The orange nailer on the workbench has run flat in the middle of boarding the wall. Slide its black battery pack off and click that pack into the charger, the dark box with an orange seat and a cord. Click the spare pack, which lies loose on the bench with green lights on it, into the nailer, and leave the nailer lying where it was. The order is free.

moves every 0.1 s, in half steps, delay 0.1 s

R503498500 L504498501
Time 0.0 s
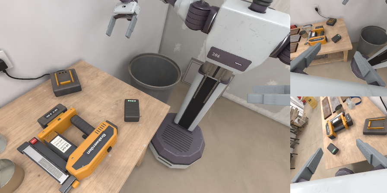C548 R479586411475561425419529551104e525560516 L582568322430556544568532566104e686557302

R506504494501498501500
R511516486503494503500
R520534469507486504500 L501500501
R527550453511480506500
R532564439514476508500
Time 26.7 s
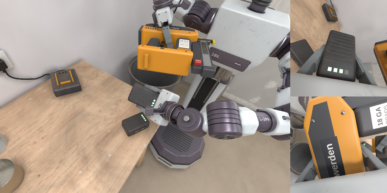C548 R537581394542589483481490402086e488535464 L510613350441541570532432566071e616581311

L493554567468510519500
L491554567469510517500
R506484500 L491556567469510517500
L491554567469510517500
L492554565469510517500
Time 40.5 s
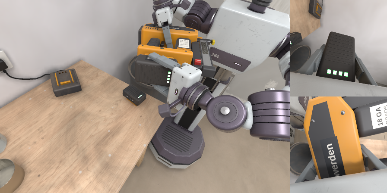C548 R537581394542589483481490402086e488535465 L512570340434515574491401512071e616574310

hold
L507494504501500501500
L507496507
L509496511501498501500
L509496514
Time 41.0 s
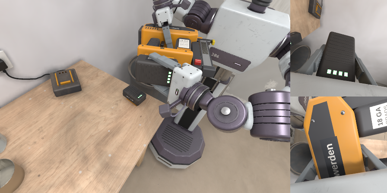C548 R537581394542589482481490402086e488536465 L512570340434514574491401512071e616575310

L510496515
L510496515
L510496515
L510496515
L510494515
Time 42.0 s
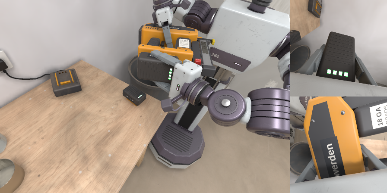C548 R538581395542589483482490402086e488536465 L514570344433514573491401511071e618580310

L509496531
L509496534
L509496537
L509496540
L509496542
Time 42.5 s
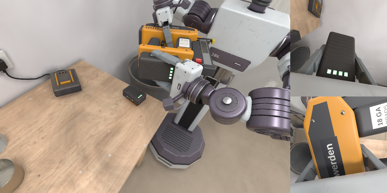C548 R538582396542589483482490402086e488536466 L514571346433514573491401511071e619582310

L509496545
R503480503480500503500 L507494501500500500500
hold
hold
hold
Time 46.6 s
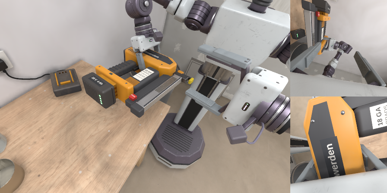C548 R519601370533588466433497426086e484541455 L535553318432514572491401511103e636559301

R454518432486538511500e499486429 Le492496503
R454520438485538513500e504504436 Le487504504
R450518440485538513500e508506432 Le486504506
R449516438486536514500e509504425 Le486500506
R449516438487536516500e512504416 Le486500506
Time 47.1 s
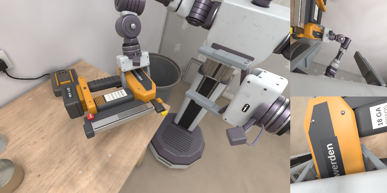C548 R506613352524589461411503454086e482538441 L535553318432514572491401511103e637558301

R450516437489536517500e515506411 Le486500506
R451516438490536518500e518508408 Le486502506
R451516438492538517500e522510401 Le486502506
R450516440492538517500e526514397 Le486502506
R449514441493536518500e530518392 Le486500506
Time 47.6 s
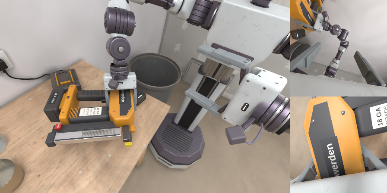C548 R493625335512590458401507488086e482541425 L535553318432514572491401511103e637558301

R450516442496536518500e537520385
R453514442499536518500e543522379
R451510441499536518500e546524374 Le492488503
R451510441500536520500e551528368 L510494507e496484501
R456514448500534520500e558534364 Le497484500
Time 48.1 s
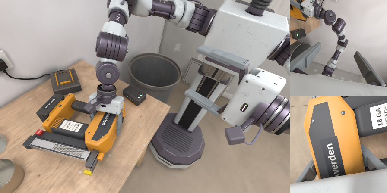C548 R479637318500591458403510523086e487548407 L535553318432514572491401511103e635561302

R460520455503532520500e570542364
R467522468503526520500e573548372 Le493488501
R479524482503516520500e570552389 Le493484501
R490522496502508521500e560544408 Le493482499
R499524510e556542420 Le494486500
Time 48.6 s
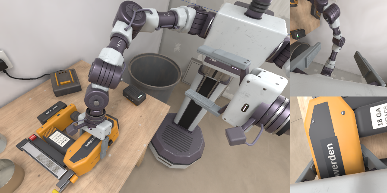C548 R469649304491592462413511548086e495559389 L535553318432514572491401511103e636561302

R502518516e552538430
R504512513e546536442 Le494484500
R506508511e542534452
R504504513e534532460 Le489494503
R503498511e532528464
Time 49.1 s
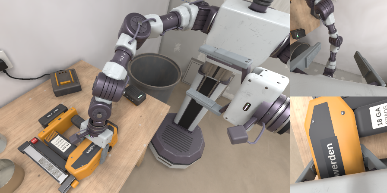C548 R469658304484593467413502549086e499565383 L536553318432514572492401511103e637560301

R501512510508500500518e531526466
R503506508
R509504511
hold
R504504507
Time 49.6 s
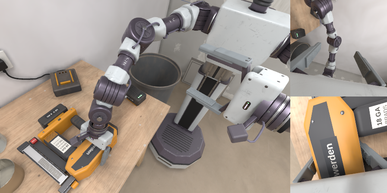C548 R468660304483594470413500549101e502567379 L536553319432514572492401512103e636559301

hold
hold
hold
hold
hold
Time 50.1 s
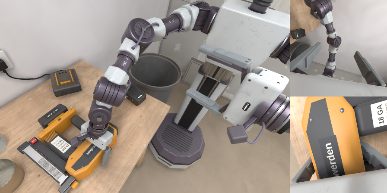C548 R468660304483594471413500549104e502567379 L536553318432514572492401511103e636559301

hold
L501498504
R504496507 L500500506
L500500506
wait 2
R506482508
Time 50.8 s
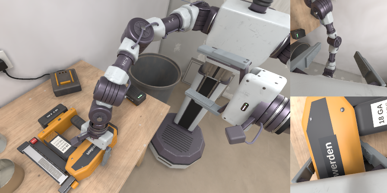C548 R468660305484594471413500549104e502567380 L535553318432514572492401511103e636559301

R509468511
R510446515
R510430518
R513420521499498501500
R514422528500494500500 L503498503
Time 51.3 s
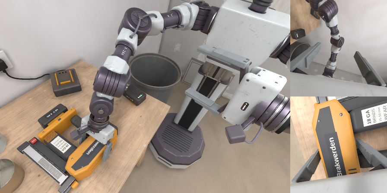C548 R470651307483594471413500549104e498560384 L535553319432514572492401511103e636559301

R520430542499486499500
R524440558496478499500
R527454575496470499500
R532464582494464497500
R535476585494460497500
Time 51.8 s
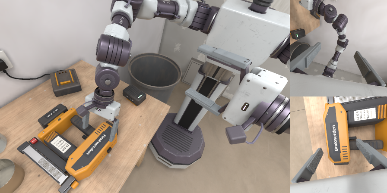C548 R474634319488593466406501535104e489548402 L535553318432514572492401511103e636559301

R535486579494460497500e474496592
R535498573494460497500e481504582
R533504569494460497500e485510578
R533508572494460497500
R533506572494462497500
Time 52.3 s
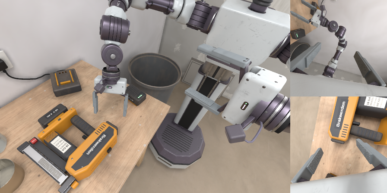C548 R482632339503591459400503500104e482547428 L535553319432514572492401511103e635559302

R533508572494462497500
R533506569494462497500
R533508572493462499500
R533508572493462499500
R533508572494462497500
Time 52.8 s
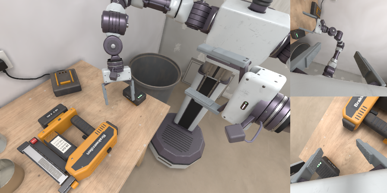C548 R490634358519588457406504466104e481553448 L535553319432514572492401511103e635559302

R532508573494462497500
R532508573494460497500
R533506575494460497500
R532506570496464499500
R527506563496468499500
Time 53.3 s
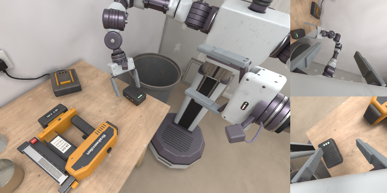C548 R498636377535585462424502435104e483559464 L535553319432514572492401511103e635559302

R522504549496474499500
R516502532497482500500
R510500515
hold
hold
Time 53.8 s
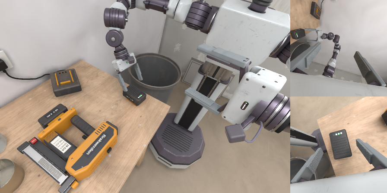C548 R502638388543584467439500421104e486562471 L535553319432514572492401511103e635559302

hold
R503498503
R503502503
R503508500
R504520496500498500500
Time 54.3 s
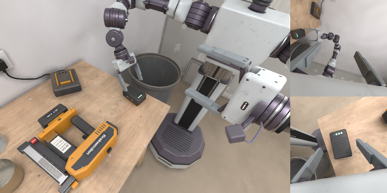C548 R502638388543584467438500421104e486562471 L535553319432514572492401511103e635559302

R508530491
R511540491
R514544491
R515546490
R515544490
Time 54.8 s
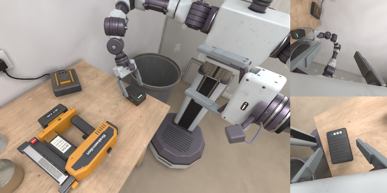C548 R504647386543584468439501421104e484562467 L535553318432514572492401511103e635559302

R514538491
R513530496
R508520497e494512486
R506512497e499514490
R504506499
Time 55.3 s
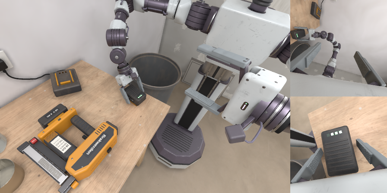C548 R507656384543584468439501421104e483564462 L535553319432514572492401511103e635559302

hold
hold
R504498501500500500460
R504498501500500500460
R503498503500500500460
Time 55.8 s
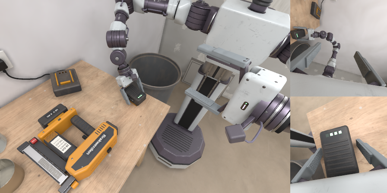C548 R507658384543584467439501421100e483565461 L535553319432514572492401511103e635559302

R501498501500500500460
R503498500500500500460
R503498500500500500460
R504498501500500500460
R503498500500500500490
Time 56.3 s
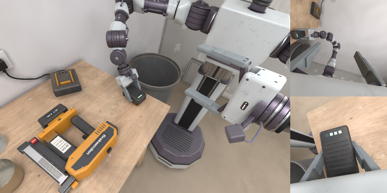C548 R507658384543584467439500421072e483566462 L535553319432514572492401511103e635559302

R503498500500500500490
R504498501500500500490
hold
hold
R503488500
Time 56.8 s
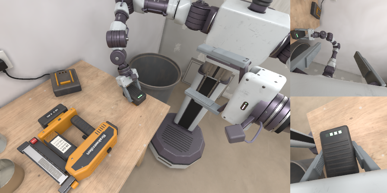C548 R507658384543584467439500421071e483566462 L535553319432514572492401511103e635559302

R503478500
R499462496497502500500
R494456494496508501500
R486454486492516500500
R480462480489524500500
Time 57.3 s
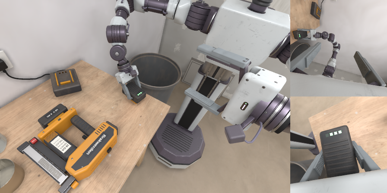C548 R506651383541584464436499423071e483565465 L535553319432514572492401511103e636559301

R473470473486530503500
R470476471486534503500
R467476471484536502500
R467476471483536500500
R467476473483536503500
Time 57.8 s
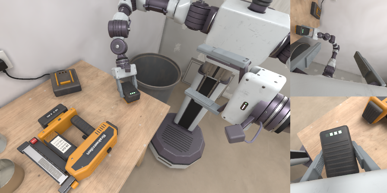C548 R498645375527578444417490446071e487566473 L535553319432514572492401511103e636559302

R467476473483534503500
R467476473483534503500
R466476475484534502500
R464476476484536502500
R466476475484536502500
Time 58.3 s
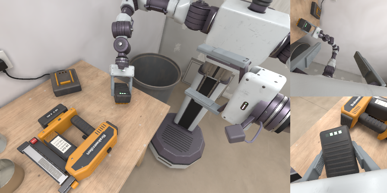C548 R488640368505569428404482477071e489567478 L535553319432514572492401511103e635559302

R464476476483536503500
R467474476483534503500
R466474478483534503500
R467476479486534503500
R467476479486534503500
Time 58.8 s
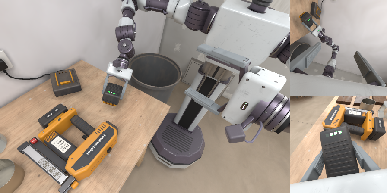C548 R478635361479558422403480512071e488567477 L535553319432514572492401511103e635559302

R467474479483534503500
R466476480483536503500
R465476482483536503500e480500452
R466476480483534503500
R466474480484534504500
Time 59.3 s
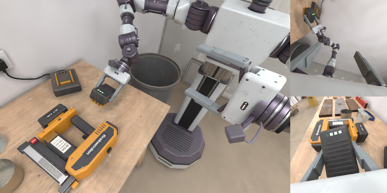C548 R468630356453547425412482545071e485568468 L535553319432514572492401511103e636559302

R467476482486536503500
R469474483484534502500
R469474483483534503500
R469476486483534503500
R467478488484536502500
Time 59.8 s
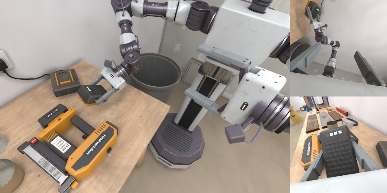C548 R458625351430536439432489572071e481570453 L535553319432514572492401511103e636559301

R469480489487534502500
R474484492492528500500
R479488499494522497500
R477492509496520496500
R476490510496520496500
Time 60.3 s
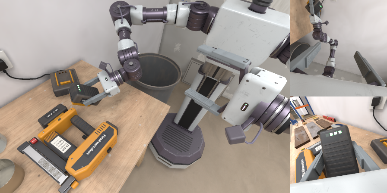C548 R450623349416534456453497588071e481577444 L535553318432514572492401511103e636559301

R476488507496518496500
R476490507497518494500
R475492509496518493500
R469492512496524490500
R461490514497530489500
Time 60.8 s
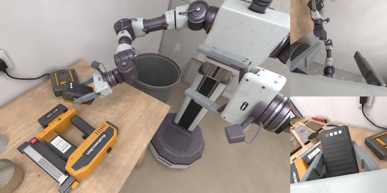C548 R442623351413539471469501595071e486595444 L535553318432514572492401511103e636559301

R456492516496534487500
R455494517496536487500
R456492516497536486500
R458492517497534486500
R461490514496534487500
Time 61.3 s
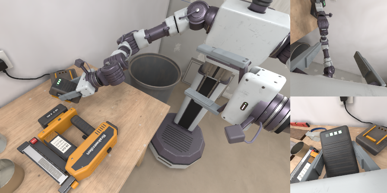C548 R430625355414551498500504600071e491607433 L535553318432514572492401511103e636559301

R462488513497532489500
R470488510497526492500
R482488507497518494500
R492486503497510497500
hold
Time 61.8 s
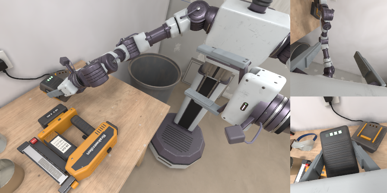C548 R421625358421560516524505597071e492606420 L535553318432514572491401511103e636559301

hold
R504492501
hold
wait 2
R504490499
hold
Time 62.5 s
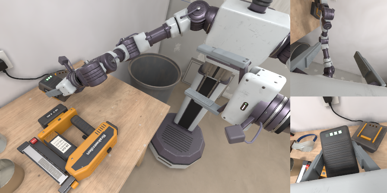C548 R421625358422560517524505597071e492605419 L535553318432514572492401511103e636559301

hold
R506494500
hold
R506494503
R502496513499506499500
R497498523497512497500
R493500538496518493500
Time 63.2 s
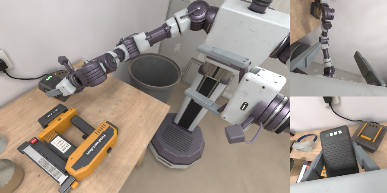C548 R421625359422560518526505596071e492605418 L535553318432514572492401511103e636559301

R490504552494524492500
R488506564493530490500
R486508568493534487500
R485508567493534487500
R486506565493534487500
